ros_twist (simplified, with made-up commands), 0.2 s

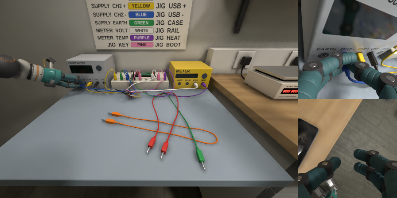R 450 -421 231, 14 -31 -94, -51 -84 20, 19, tips 0 -19 146, 12 18 147, -12 17 147. L 536 545 40, 83 -21 -52, 4 -90 44, 0, tips 0 7 143, 12 5 141, -12 -12 147. Base. Head 24 31. Camera 190 36 263, 78 35 -52, 41 -91 0

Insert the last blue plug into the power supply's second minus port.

right_twist: {linear: {x: 0.000, y: 0.000, z: 0.000}, angular: {x: 0.00, y: 0.00, z: 0.00}}
right_gripper: {position: 0.019}
right_thumb: {thumb_x: 0.000, thumb_y: 0.000, thumb_z: 0.000}
right_index: {index_x: 0.000, index_y: 0.000, index_z: 0.000}
right_middle: {middle_x: 0.000, middle_y: 0.000, middle_z: 0.000}
left_twist: {linear: {x: 0.002, y: 0.000, z: 0.002}, angular: {x: 0.00, y: 0.00, z: 0.00}}
left_gripper: {position: 0.000}
left_thumb: {thumb_x: 0.000, thumb_y: 0.000, thumb_z: 0.000}
left_index: {index_x: 0.000, index_y: 0.000, index_z: 0.000}
left_middle: {middle_x: 0.000, middle_y: 0.000, middle_z: 0.000}
cmd_vel: {linear: {x: 0.000, y: 0.000}, angular: {z: 0.00}}
head: {pan: 0.00, tilt: 0.00}
